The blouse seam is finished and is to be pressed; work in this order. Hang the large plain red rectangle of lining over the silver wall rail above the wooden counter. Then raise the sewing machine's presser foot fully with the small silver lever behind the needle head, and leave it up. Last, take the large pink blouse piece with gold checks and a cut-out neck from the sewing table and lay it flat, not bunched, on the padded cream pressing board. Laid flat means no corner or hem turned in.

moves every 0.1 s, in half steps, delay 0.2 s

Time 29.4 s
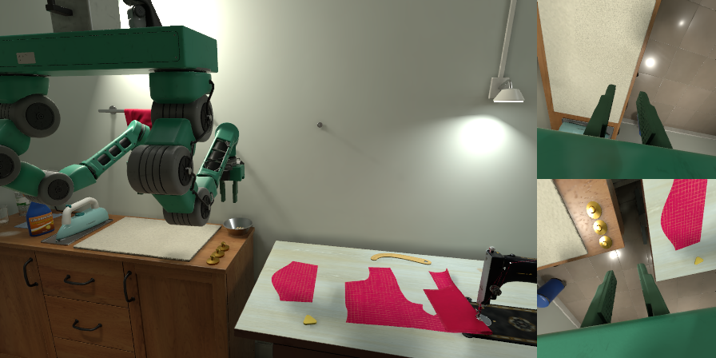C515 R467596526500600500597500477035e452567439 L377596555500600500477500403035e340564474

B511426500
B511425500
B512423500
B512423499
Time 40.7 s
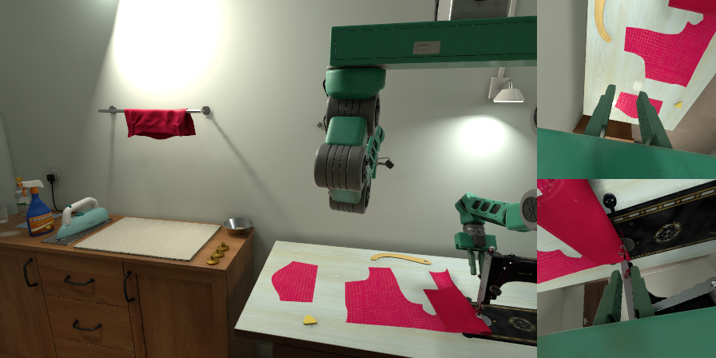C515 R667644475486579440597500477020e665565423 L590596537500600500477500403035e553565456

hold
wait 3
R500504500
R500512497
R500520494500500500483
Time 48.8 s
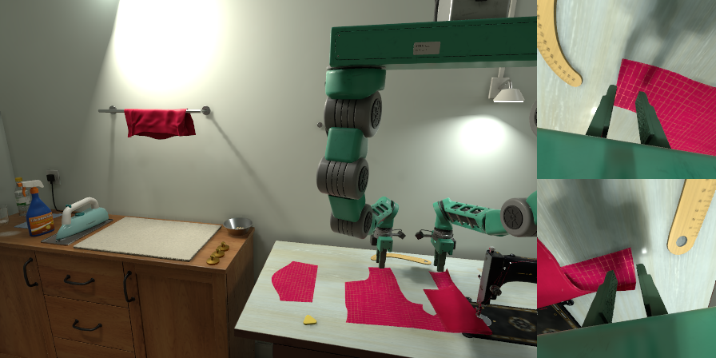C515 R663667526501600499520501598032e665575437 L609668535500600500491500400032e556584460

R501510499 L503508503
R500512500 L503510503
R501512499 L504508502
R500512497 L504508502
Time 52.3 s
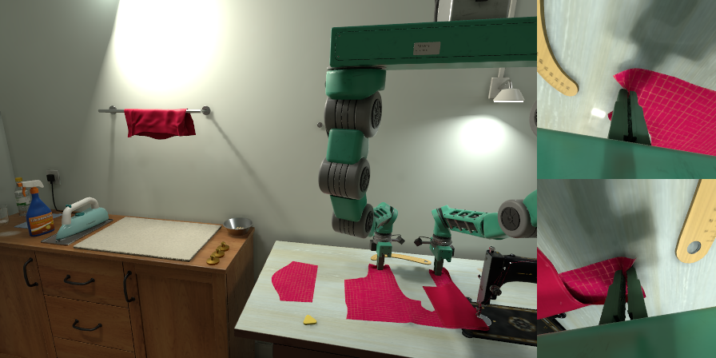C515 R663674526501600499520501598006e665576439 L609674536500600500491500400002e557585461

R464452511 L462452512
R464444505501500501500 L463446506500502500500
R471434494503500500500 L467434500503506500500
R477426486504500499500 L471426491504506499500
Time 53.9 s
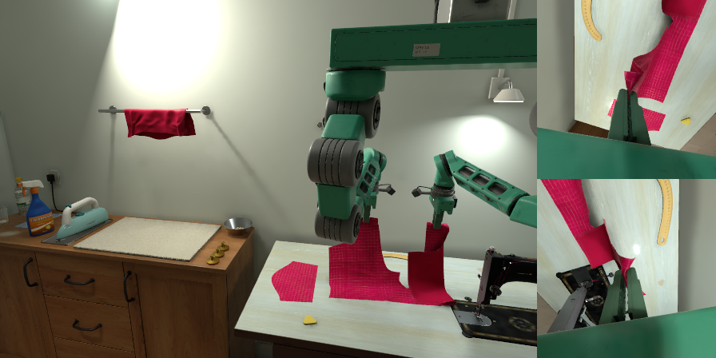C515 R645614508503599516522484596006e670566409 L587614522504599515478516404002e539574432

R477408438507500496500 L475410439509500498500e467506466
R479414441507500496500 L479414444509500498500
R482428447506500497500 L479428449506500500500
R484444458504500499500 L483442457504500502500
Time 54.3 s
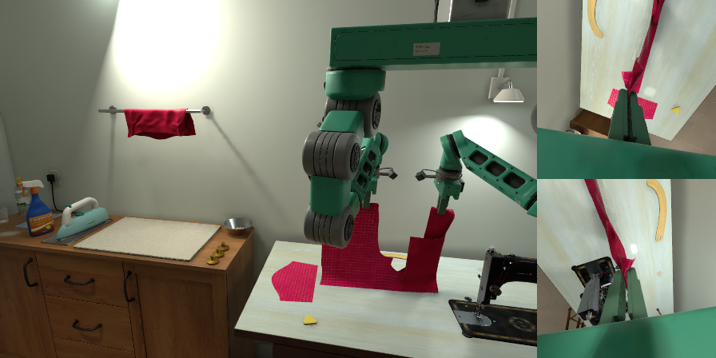C515 R640595496505597522522477595006e676564401 L582595510506597522478523405002e532572422

R489458472 L489458472503500500500
R492474483501500499500e499526517 L492474483503500500500e491488492
L496488493
R499498499
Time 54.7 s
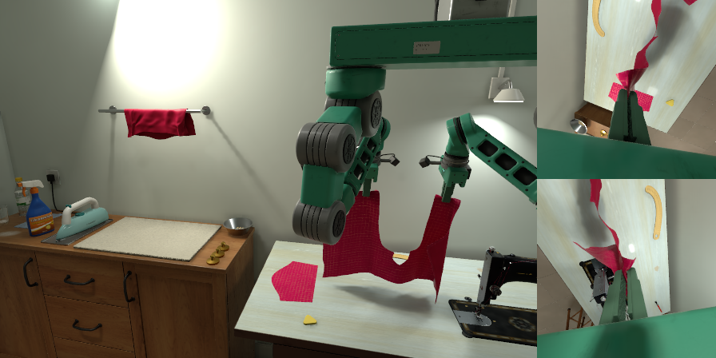C515 R637583487506596526522473594006e681565401 L578583501506596526478527406002e525567417

hold
L501502499
hold
hold
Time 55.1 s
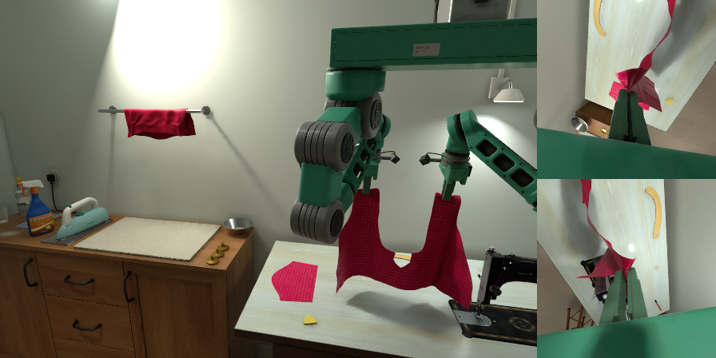C515 R637581486506596527521473594006e680568403 L578581500506596527478527406002e524566417

hold
hold
hold
hold
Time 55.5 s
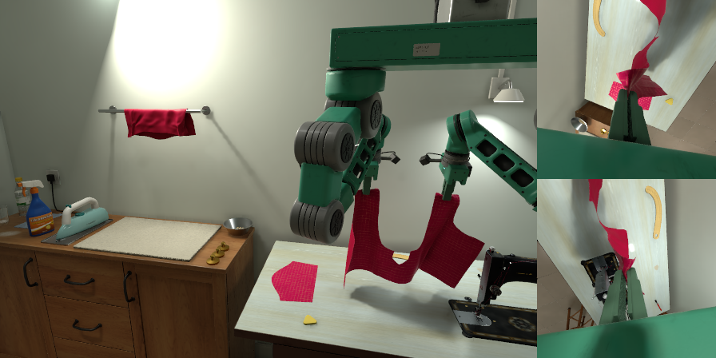C515 R637582486506596526521473594006e680568403 L578581500506596527478527406002e524566417

hold
hold
hold
hold
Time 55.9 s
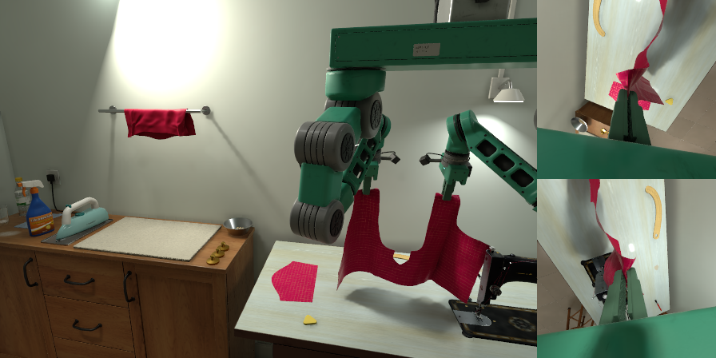C515 R637582486506596526521473594006e680568403 L578581500506596527478527406002e524566417

hold
hold
hold
hold
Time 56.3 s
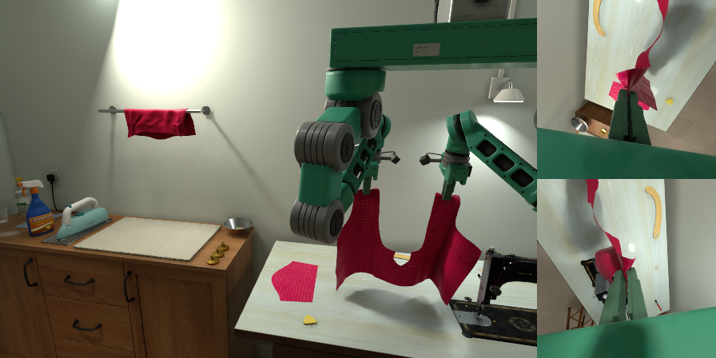C515 R637582486506596526521473594006e680568403 L578581500506596527478527406002e524566417

hold
hold
hold
hold
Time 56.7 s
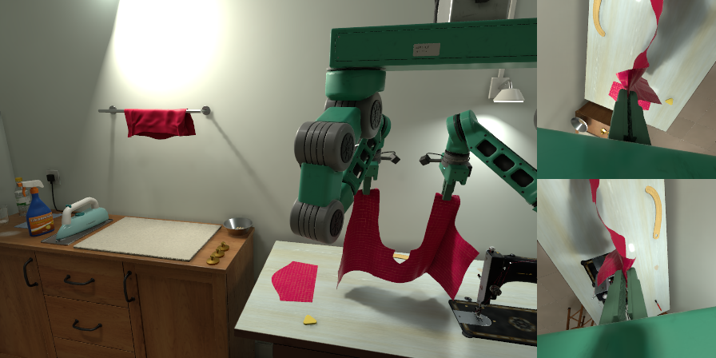C515 R637582486506596526521473594006e680568403 L578581500506596527478527406002e524566417

hold
hold
hold
hold
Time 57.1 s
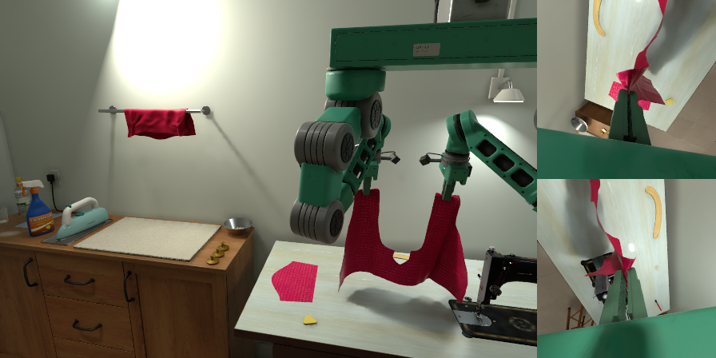C515 R637582486506596526521473594006e680568403 L578581500506596527478527406002e524566417

hold
B500503500
B499508500
B499513500
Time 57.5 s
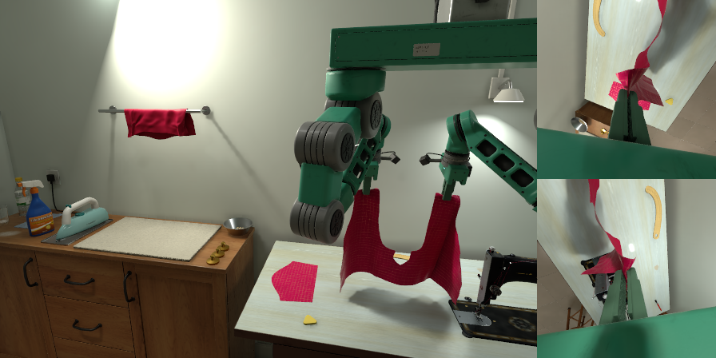C515 R637582486506596526521473594006e680568403 L578581500506596527478527406002e524566417

B498517500
B498522500
B497526500
B497531500
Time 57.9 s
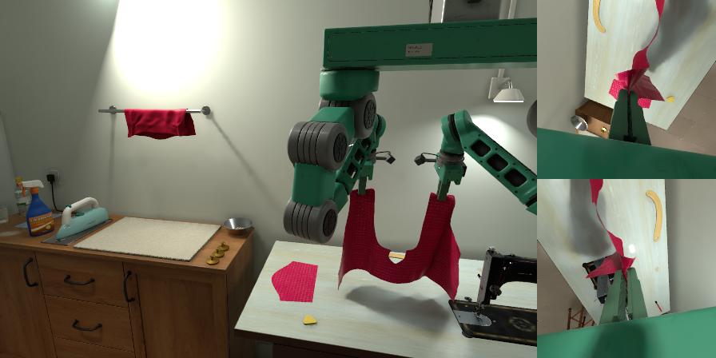C515 R632582487506596526521473594006e676568404 L573581501506596527478527406002e520566418

B497535500
B496539500
B496543501
B495547501
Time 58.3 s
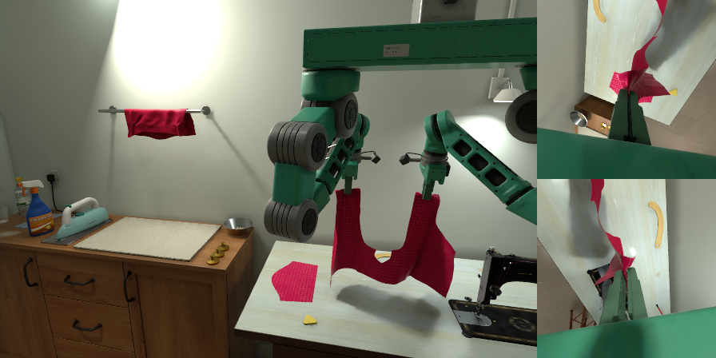C515 R620582488506596526521473594006e664568405 L561581502506596527478527406002e507566419

B495551500
B495554500
B494558500
B494561500
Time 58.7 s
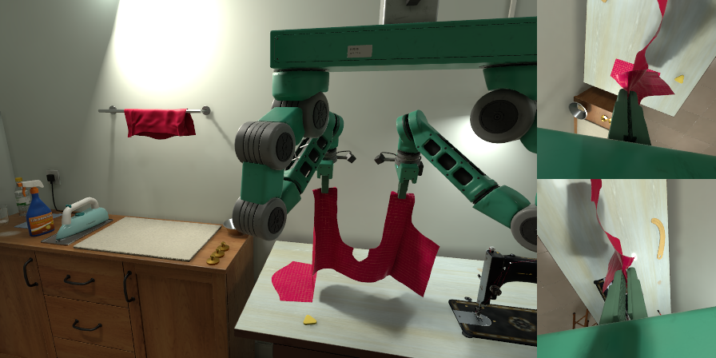C515 R601582491506596526521473594006e645568408 L542581505506596527478527406002e488566422

B494564500
B494566501
B493569501
L497500500 B493571500
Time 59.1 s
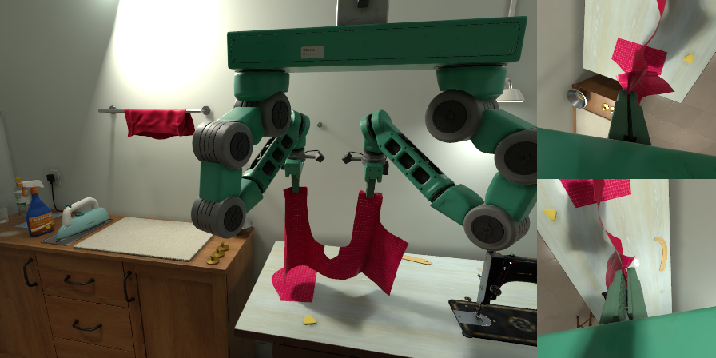C515 R575582494506596526521473594006e620568411 L517581508506596527478527406002e464566425

B493573500
B493574500
B492575501
B492577501
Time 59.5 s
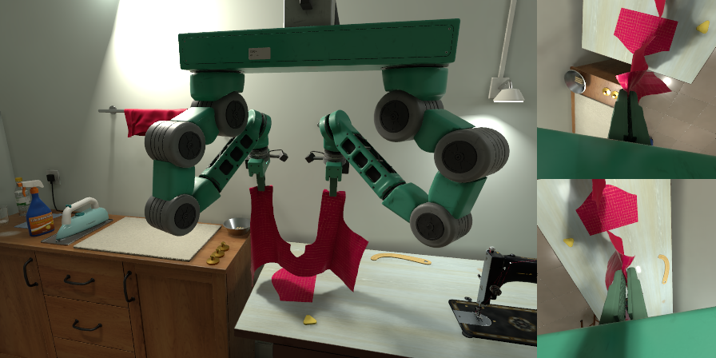C515 R546582499506596526521473594006e590568416 L487581512506596527478527406002e434566429

B492578500
B492579500
B492580500
B493579501
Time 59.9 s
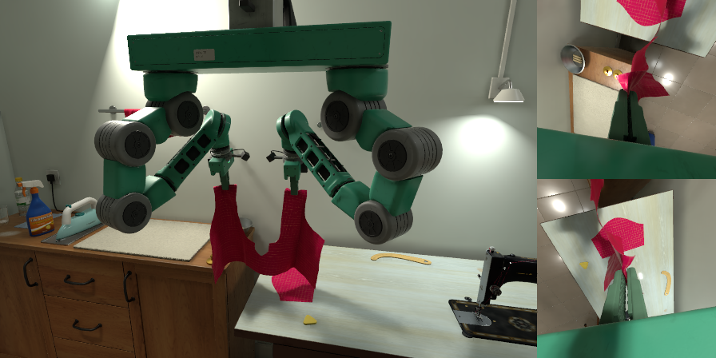C515 R515582503506596526521473594006e559568420 L456581516506596527478527406002e403566433

B493579500
B492578500
B492577500
B492576501
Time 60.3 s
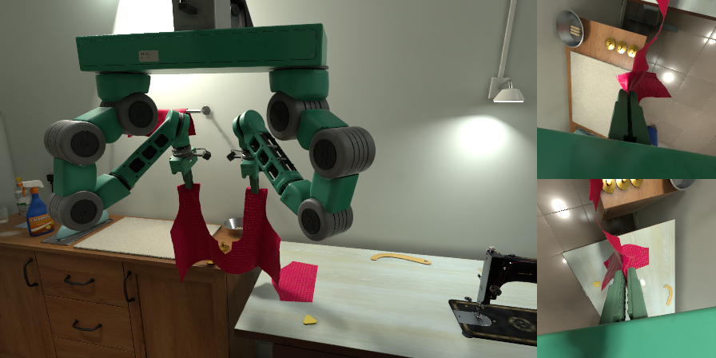C515 R478582508506596526521473594006e518568425 L419581522506596527478527406002e362566439

B493574501
B493573501
B493570500
B493568500
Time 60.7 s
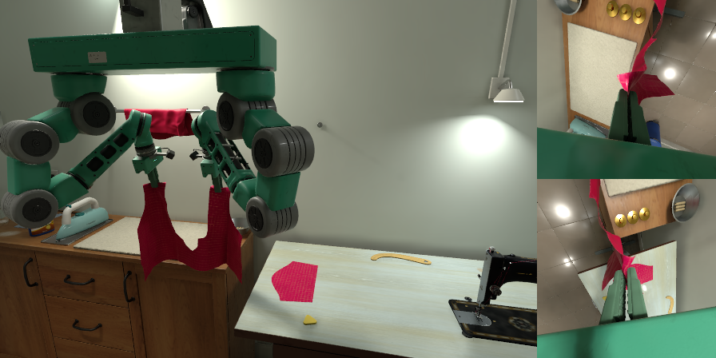C515 R450582512506596526521473594006e495568429 L391581525506596527479527406002e338566442

B494566500
B494564500
B494561500
B494557501
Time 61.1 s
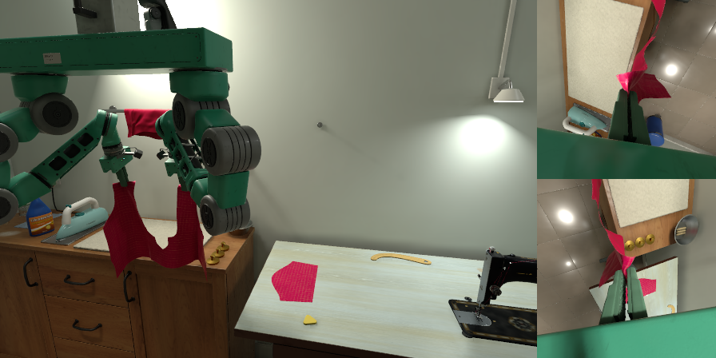C515 R421582515506596526521473594006e466568432 L362581529506596527479527406002e310566445

B495554501
B495551500
B495547500
B496543500
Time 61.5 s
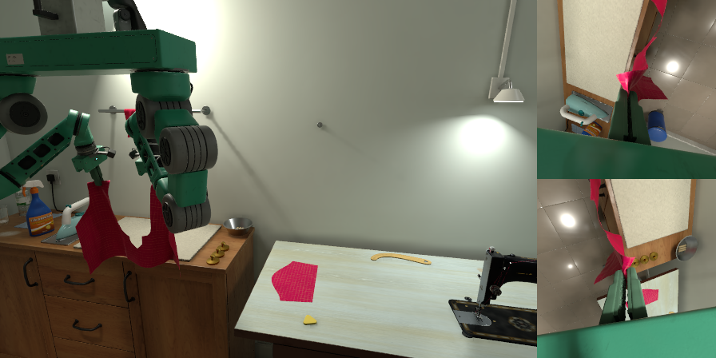C515 R397582519506596526521473594006e442568436 L338581532506596527479527406002e286566448

B496540500
B497535500
B497531500
B497526500
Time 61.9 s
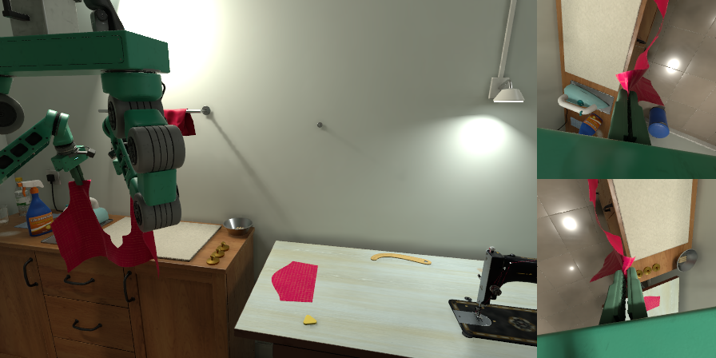C515 R379582521506596526521473594006e424568438 L320581534506596527479527406002e267566451

B498522500
B498517500
B499512500
B499508500
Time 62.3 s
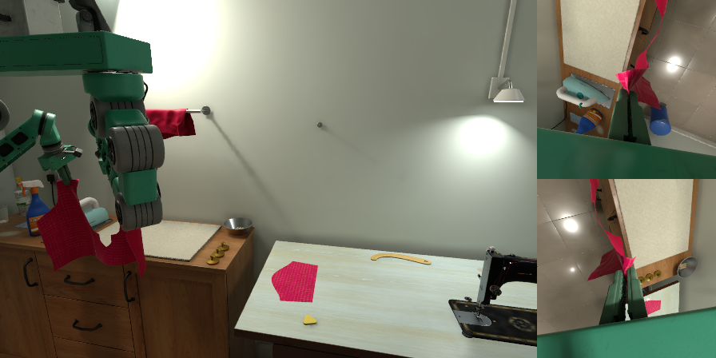C515 R367582522506596526521473594006e412568440 L308581536506596527479527406002e256566452

hold
hold
hold
hold
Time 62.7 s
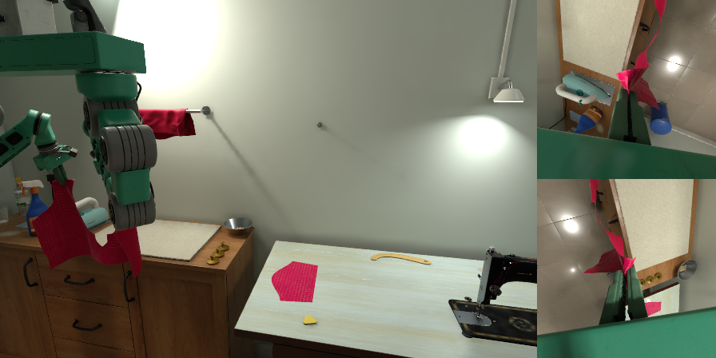C515 R364582523506596526521473594006e408568440 L305581536506596527479527406002e252566453

hold
hold
hold
hold
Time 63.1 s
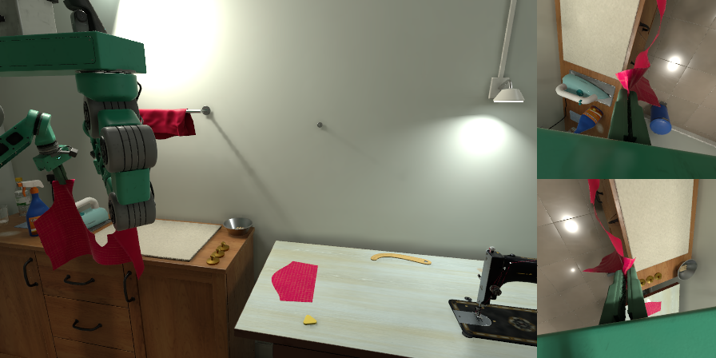C515 R364582523506596526521473594006e409568440 L305581536506596527479527406002e252566453

hold
hold
hold
hold
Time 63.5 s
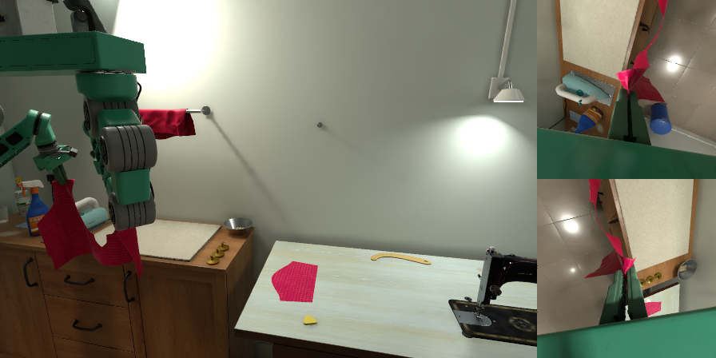C515 R364582523506596526521473594006e409568440 L305581536506596527479527406002e252566453

hold
hold
hold
hold
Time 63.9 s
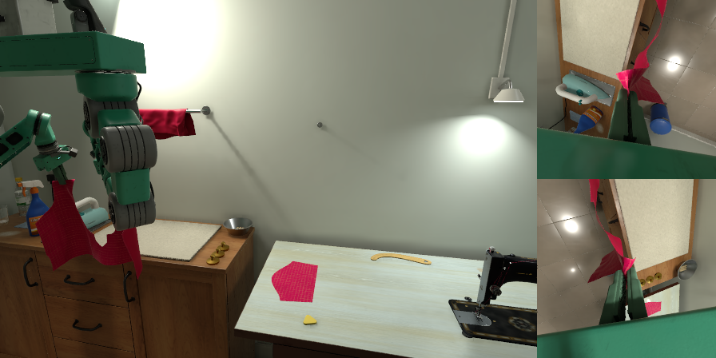C515 R364582523506596526521473594006e408568440 L305581536506596527479527406002e252566453

hold
hold
hold
hold
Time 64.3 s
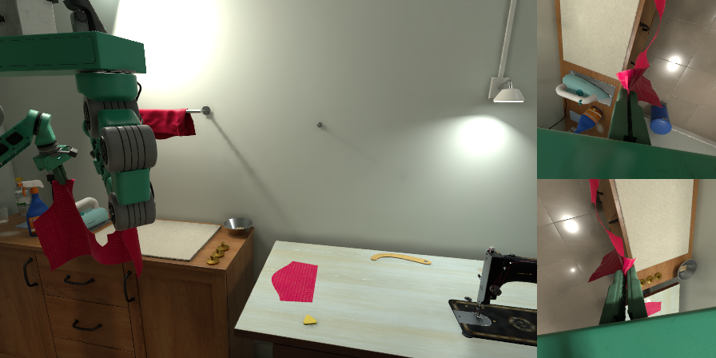C515 R364582523506596526521473594006e409568440 L305581536506596527479527406002e252566453

hold
hold
hold
hold
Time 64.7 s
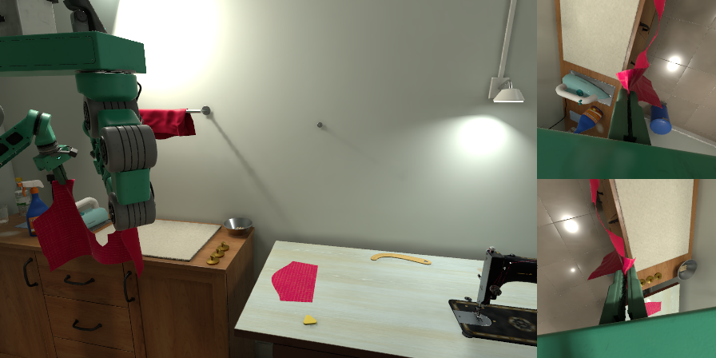C515 R364582523506596526521473594006e409568440 L305581536506596527479527406002e252566453

hold
hold
hold
hold
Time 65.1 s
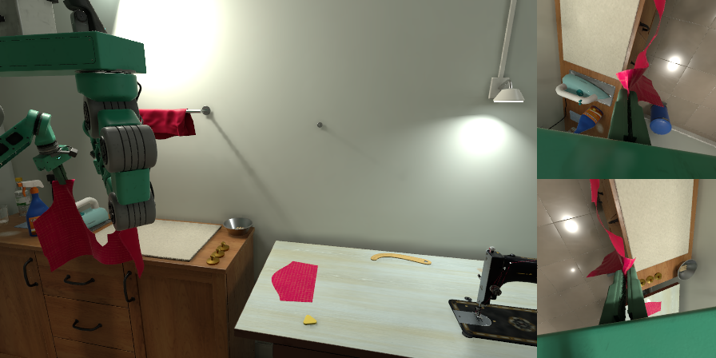C515 R364582523506596526521473594006e409568440 L305581536506596527479527406002e252566453

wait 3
R500502500
R502508499 L498508501
R506516498498502501500 L497518500497498500500
R512532495497506503500 L494534500496496498500
R519548494494510502500 L490548501494492500500
R526566490493512504500 L486566499492490499500
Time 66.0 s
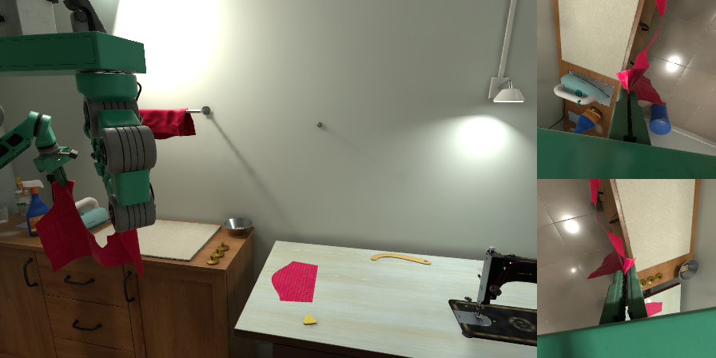C515 R365585522506597526522474594006e409570439 L304585536506597525480526406002e253567452

R535578485491514505500 L483580499492488499500
R544586480491516505500 L479588497490486498500
R548588476491516505500 L476588494490486498500
R550588475491516505500 L475588493489484499500
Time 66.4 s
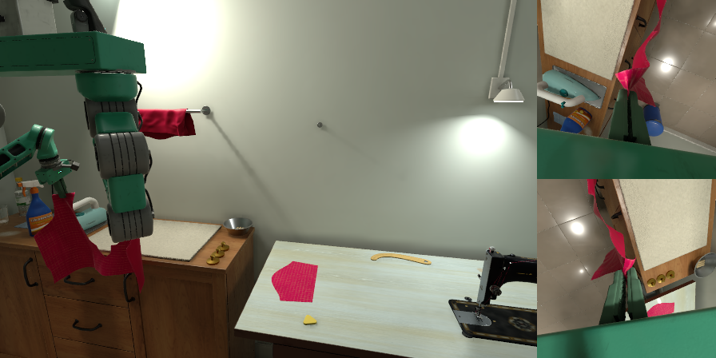C515 R370597520505598521530479593006e409573433 L302597536505598521486521403002e254569448

R551586474491516505500 L474586491490484501500
R551588474490516504500 L474588491490484501500
R548588476490516504500 L475588493490486501500
R542594479490514504500 L475592496490486501500
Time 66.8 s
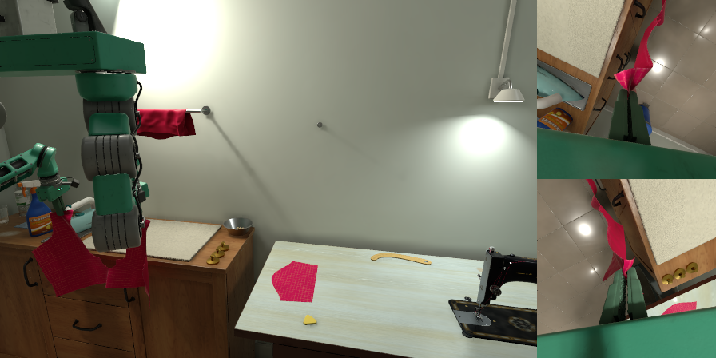C515 R380614516503599514541486590006e408573420 L297614535503599514497514401002e257569441

R536594484491512502500 L476594497490488501500
R531594486490510504500 L479594497489488502500
R526590488489510502500 L480590499489490502500
R522578492491508502500 L482576500491492502500
